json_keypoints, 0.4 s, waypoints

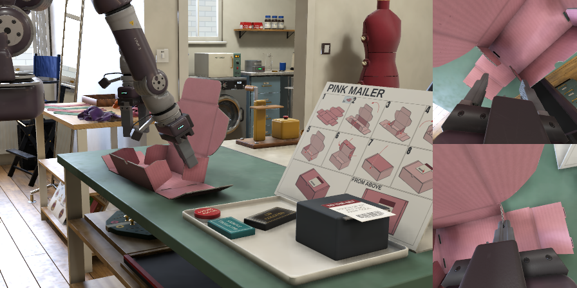R 479 -183 65, 46 2 -89, 8 -100 2, 2. L 407 25 119, 3 -2 -100, -77 -64 -1, 70. Base. Camera -55 -1428 357, 43 88 -18, 90 -44 0
{"right": {"points": [424.5, -185.0, 171.6, 478.4, -172.2, 64.6, 480.0, -193.8, 65.0]}, "left": {"points": [404.0, 26.5, 238.5, 372.5, -4.0, 118.2, 441.6, 53.2, 119.0]}, "base": [0.0, 0.0, 0.000]}

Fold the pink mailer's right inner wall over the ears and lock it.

{"right": {"points": [386.2, -189.2, 143.0, 463.6, -175.6, 51.8, 465.0, -195.5, 52.2]}, "left": {"points": [406.0, 24.6, 220.8, 361.6, 19.0, 100.8, 450.9, 27.5, 100.9]}, "base": [0.1, 0.1, 0.000]}
